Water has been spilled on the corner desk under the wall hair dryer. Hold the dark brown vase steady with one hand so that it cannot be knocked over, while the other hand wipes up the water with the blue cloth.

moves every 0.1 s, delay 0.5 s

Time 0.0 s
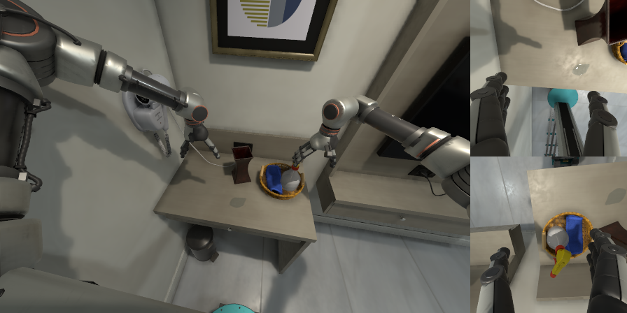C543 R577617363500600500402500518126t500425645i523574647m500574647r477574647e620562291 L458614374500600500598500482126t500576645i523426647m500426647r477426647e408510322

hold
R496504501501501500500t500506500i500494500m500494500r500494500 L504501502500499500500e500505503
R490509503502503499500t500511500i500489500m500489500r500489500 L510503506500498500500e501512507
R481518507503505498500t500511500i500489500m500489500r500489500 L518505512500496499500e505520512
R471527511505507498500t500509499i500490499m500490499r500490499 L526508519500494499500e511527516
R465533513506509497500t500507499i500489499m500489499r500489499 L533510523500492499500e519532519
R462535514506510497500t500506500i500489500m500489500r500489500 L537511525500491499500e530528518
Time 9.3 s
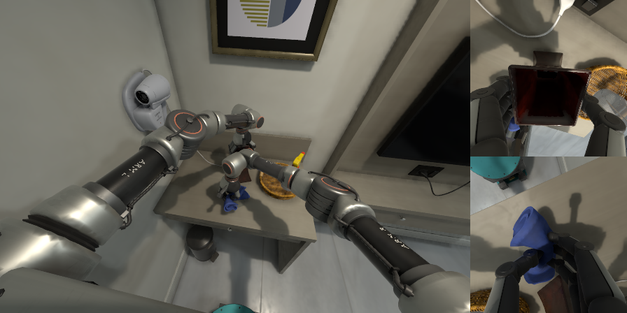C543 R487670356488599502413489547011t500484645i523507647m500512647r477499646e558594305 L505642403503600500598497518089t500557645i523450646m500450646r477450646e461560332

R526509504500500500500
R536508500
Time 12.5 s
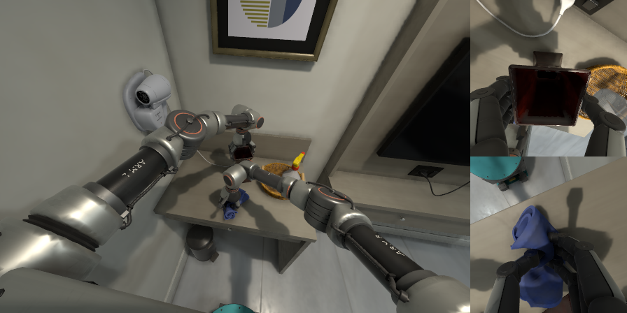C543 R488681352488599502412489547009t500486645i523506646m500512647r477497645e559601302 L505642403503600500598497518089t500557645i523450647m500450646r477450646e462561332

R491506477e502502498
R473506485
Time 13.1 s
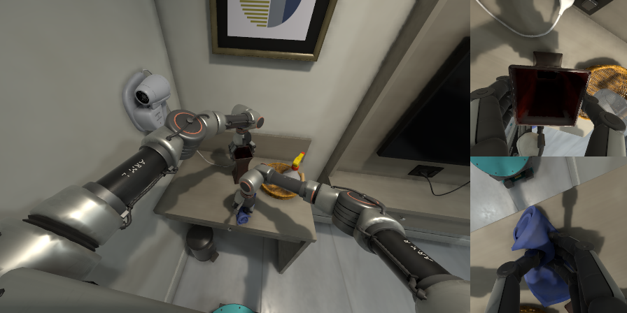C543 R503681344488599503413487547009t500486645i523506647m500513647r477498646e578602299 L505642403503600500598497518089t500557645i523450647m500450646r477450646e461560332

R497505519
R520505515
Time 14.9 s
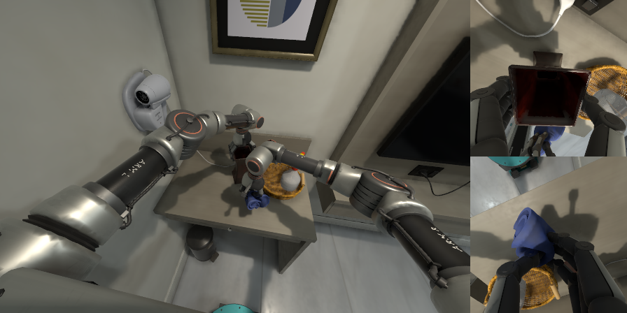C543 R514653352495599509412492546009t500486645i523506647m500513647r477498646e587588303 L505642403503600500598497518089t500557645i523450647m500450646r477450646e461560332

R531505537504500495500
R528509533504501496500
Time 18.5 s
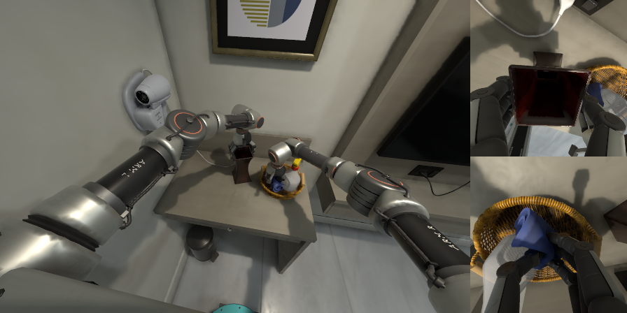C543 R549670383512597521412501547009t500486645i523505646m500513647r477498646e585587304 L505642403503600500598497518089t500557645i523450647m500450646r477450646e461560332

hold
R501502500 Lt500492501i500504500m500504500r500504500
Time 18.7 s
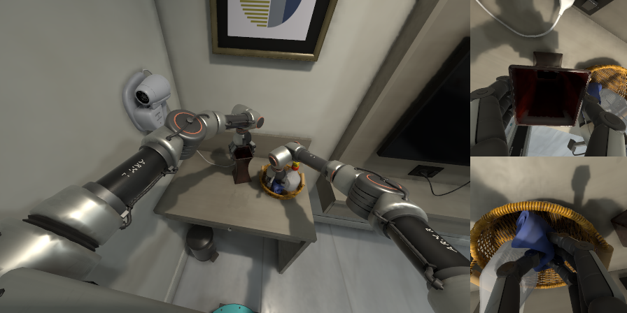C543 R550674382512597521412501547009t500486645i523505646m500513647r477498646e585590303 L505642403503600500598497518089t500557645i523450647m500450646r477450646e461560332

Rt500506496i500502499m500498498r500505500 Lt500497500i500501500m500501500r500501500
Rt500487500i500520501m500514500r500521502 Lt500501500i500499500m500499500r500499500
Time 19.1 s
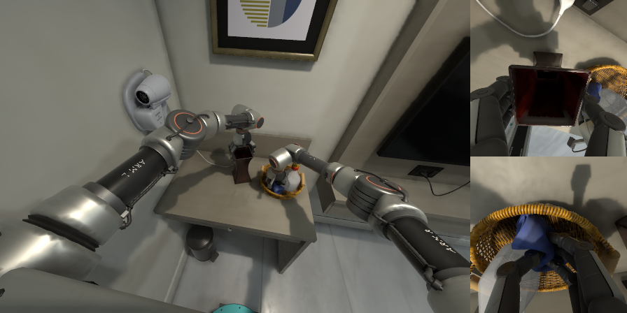C543 R550675381512597521412501547009t500486645i523505646m500513647r477498646e585591303 L505642403503600500598497518089t500557645i523450647m500450646r477450646e461560332

Rt500473499i500523499m500520499r500535498 Lt500502500i500497500m500497500r500497500
Rt500480498i500512499m500511499r500526497 Lt500505500i500493500m500493500r500493500
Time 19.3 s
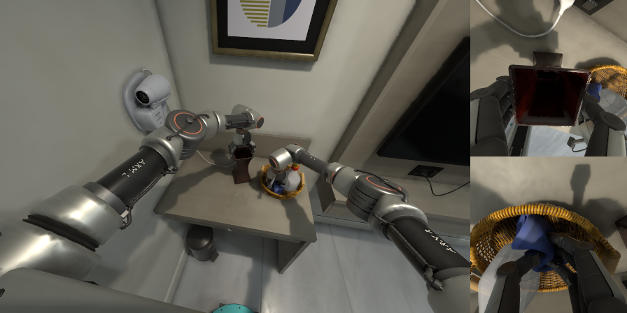C543 R550675381512597521412501547009t500486645i523505646m500513647r477498646e585591303 L505642403503600500598497518090t500557645i523449646m500449646r477449646e461560332

Rt500494500m500504500r500517497 Lt500509500i500488500m500488500r500488500
Rt500502500r500510498 Lt500513500i500485500m500485500r500485500
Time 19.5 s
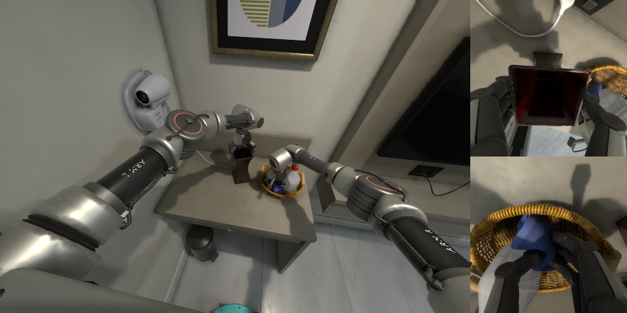C543 R551675381512597521412501547019t500482644i523515647m500519647r477507646e586591303 L505642403503600500598497518092t500558644i523448646m500448646r477448646e461560332

Rt500507501i500498500m500497500r500497501 Lt500514499i500486500m500486500r500486500
Rt500513500i500494500m500494500r500488502 Lt500508501i500490500m500490500r500490500
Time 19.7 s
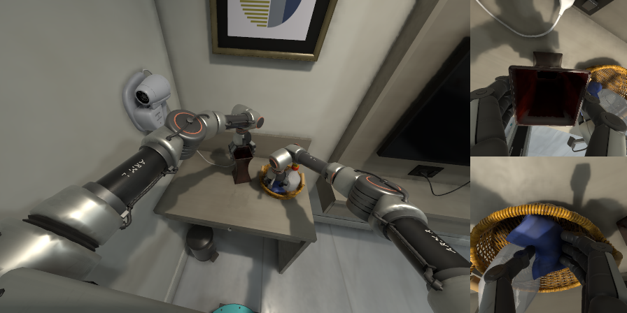C543 R551675381512597521412501547051t500465645i523533647m500534647r477530647e585591303 L505642403503600500598497518094t500560644i523448646m500448646r477448646e461560332

Rt500518498i500491499m500491499r500484502
Ri500491499m500491499r500486501 Lt500500501
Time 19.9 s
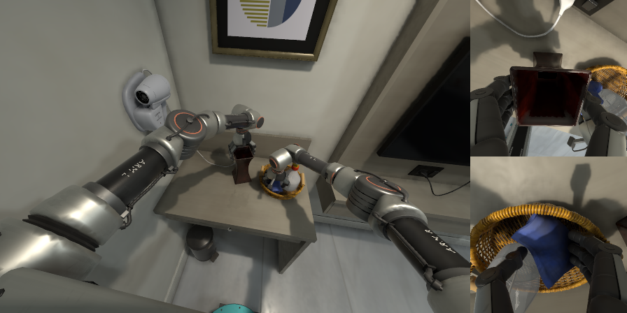C543 R551675381512597521412501547069t500454644i523540646m500541646r477546645e585591303 L505642403503600500598497518101t500563644i523444647m500444647r477444647e461560332

Ri500493499m500493499r500490500
R499498500t500504500i500494500m500494500r500492500 L500499500
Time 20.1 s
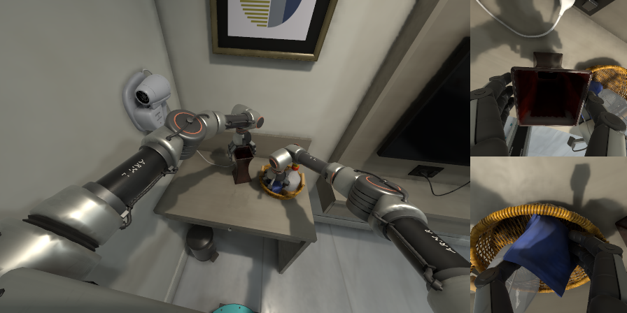C543 R551675381512597521412501547068t500455644i523540646m500541647r477551644e585591303 L505642403503600500598497518119t500570644i523434647m500434647r477434647e462560332

R498492498t500501501 L500494500
R497485496t500499501 L499488500
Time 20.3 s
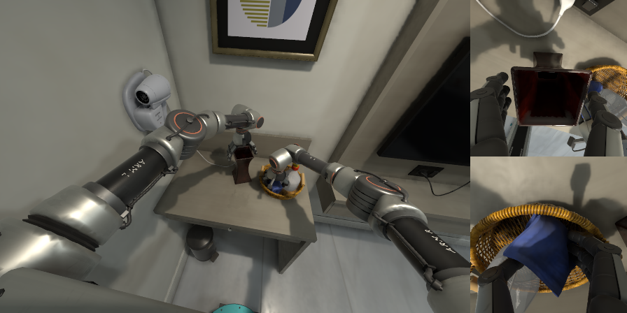C543 R551675381512597521412501547059t500461645i523537646m500537647r477544645e585591303 L505642403503600500598497518126t500577644i523427647m500427646r477427646e461560332

R496476495t500499501m500498500 L499479500
R493469493t500499501i500499501 L499471499
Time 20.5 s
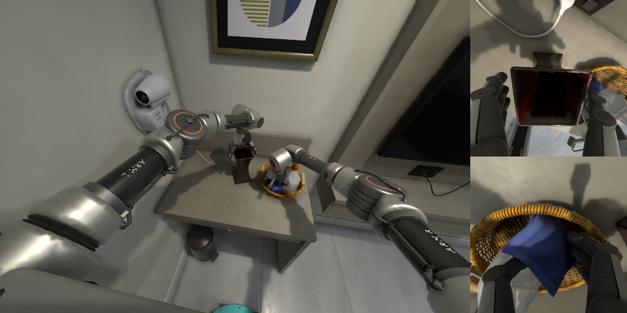C543 R551675381512597521412501547044t500471643i523532646m500532646r477536646e585591303 L505642403503600500598497518126t500576645i523426647m500426647r477426647e461560332

R490463491t500499501 L499467499
R488460490 L498466499e493475500
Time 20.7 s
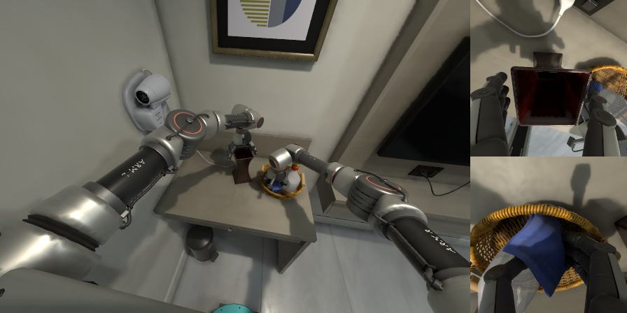C543 R550675381512597521412501547039t500473643i523529645m500529646r477532646e585591303 L505641403503600500598497518126t500576645i523426647m500426647r477426647e461560332

R486459490t500493501i500507501m500507501r500504501e507477505 L499466500e496476499
R487462490t500488500i500513500m500513500r500509500 L499469500e497481498
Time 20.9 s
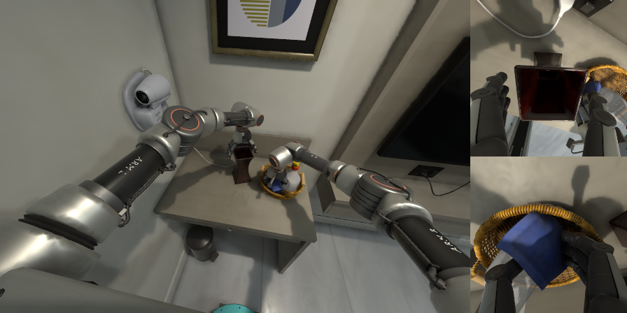C543 R550671380512597521412501547038t500472644i523527646m500528646r477530646e587589303 L505638403503600500598497518126t500576645i523426647m500426647r477426647e460558332

R490470492t500488500m500512500r500510500 L499476500
R493480495499500500500m500508500r500507500 L499485500
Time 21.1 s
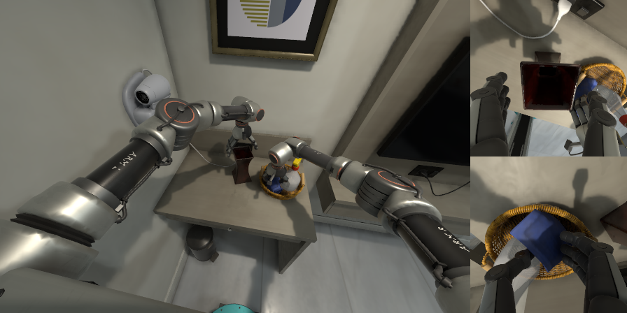C543 R548663378512597521412501547038t500472644i523527646m500527646r477530646e590586303 L505631403503600501598497518126t500576645i523426647m500426647r477426647e458554333

R496490498 L500492500
hold
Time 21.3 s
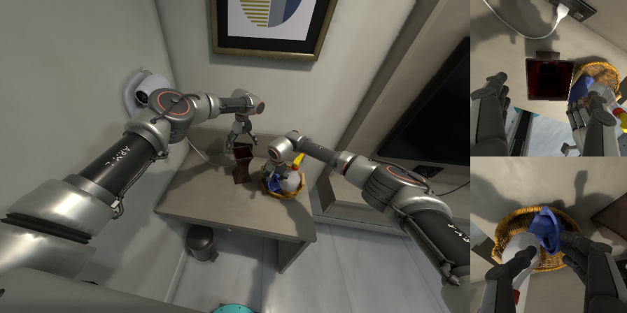C543 R545654376512597521412501547038t500471645i523527647m500527646r477530646e593582303 L505623403503600501598497518126t500576645i523426647m500426647r477426647e456548333

Ri500501500
hold
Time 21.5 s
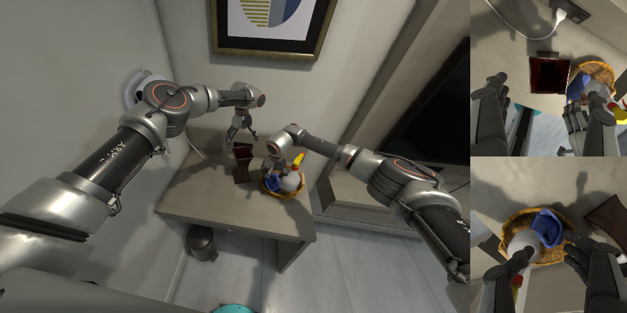C543 R542646374512597522412501547053t500465645i523534647m500535646r477535647e594577304 L504617403503600501598496518126t500576645i523426647m500426647r477426647e455544333

R500500500
hold
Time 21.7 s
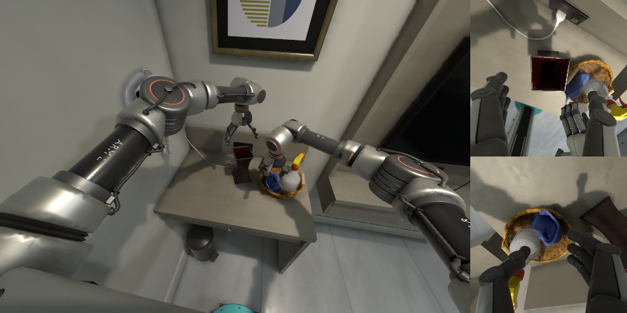C543 R541642373512597521412501547062t500460645i523539647m500539646r477539646e594575305 L504614403503600500598497518126t500576645i523426647m500426647r477426647e455542333

hold
hold
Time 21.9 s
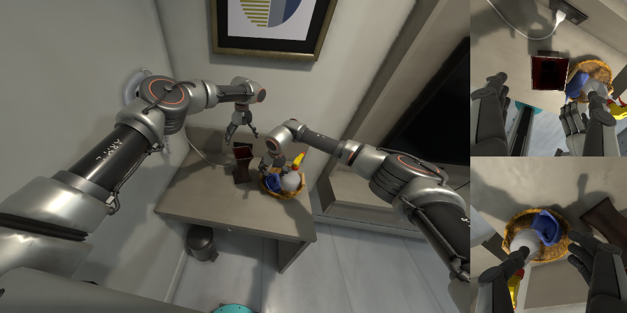C543 R541642373512597521412501547063t500459645i523539647m500540646r477540647e594574305 L504614403503600500598497518126t500576645i523426647m500426647r477426647e455541333

hold
hold
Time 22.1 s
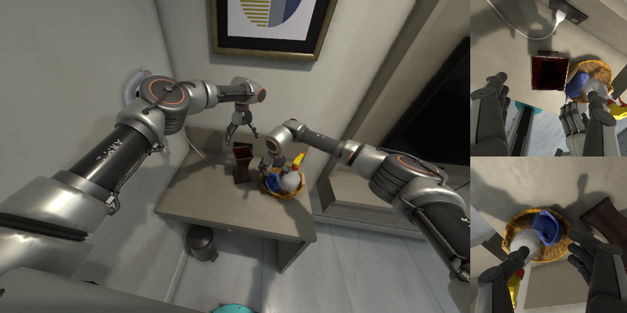C543 R541642373512597521412501547064t500459645i523540647m500540646r477540647e594574305 L504614403503600500598497518126t500576645i523426647m500426647r477426647e455541333

hold
hold
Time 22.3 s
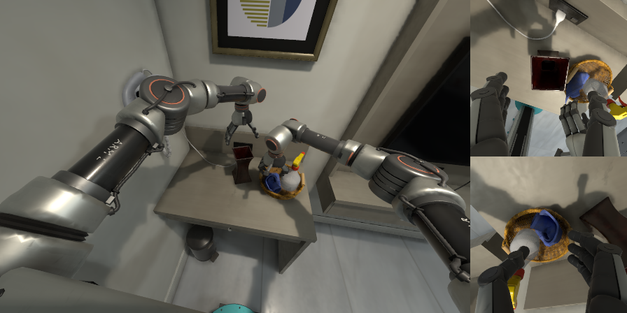C543 R541642373512597521412501547064t500459645i523540647m500540646r477540647e594574305 L504614403503600500598497518126t500576645i523426647m500426647r477426647e455541333

hold
hold
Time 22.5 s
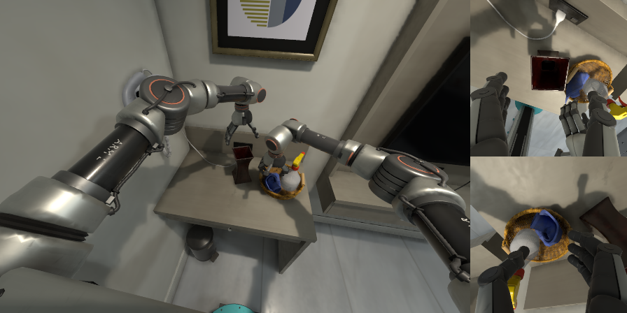C543 R541642373512597521412501547064t500459645i523540647m500540646r477540647e594574305 L504614403503600500598497518126t500576645i523426647m500426647r477426647e455541333

hold
hold
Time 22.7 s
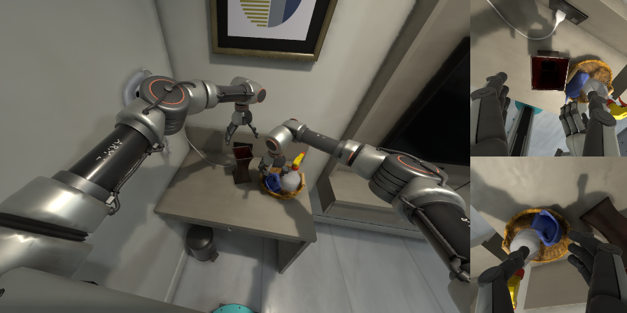C543 R541642373512597521412501547064t500459645i523540647m500540646r477540647e594574305 L504614403503600500598497518126t500576645i523426647m500426647r477426647e455541333

hold
hold
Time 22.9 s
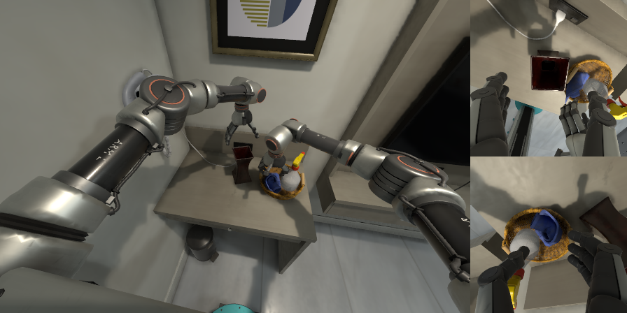C543 R541642373512597521412501547064t500459645i523540647m500540646r477540647e594574305 L504614403503600500598497518126t500576645i523426647m500426647r477426647e455541333

hold
hold
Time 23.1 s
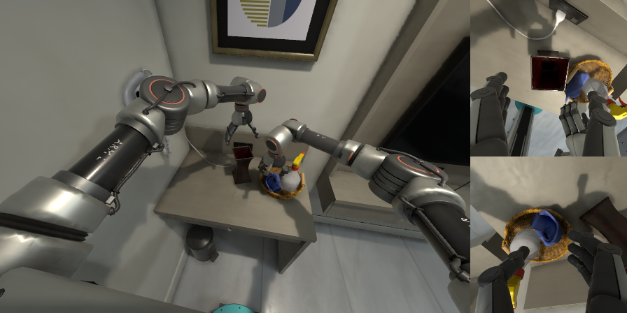C543 R541642373512597521412501547064t500459645i523540647m500540646r477540647e594574305 L504614403503600500598497518126t500576645i523426647m500426647r477426647e455541333

done
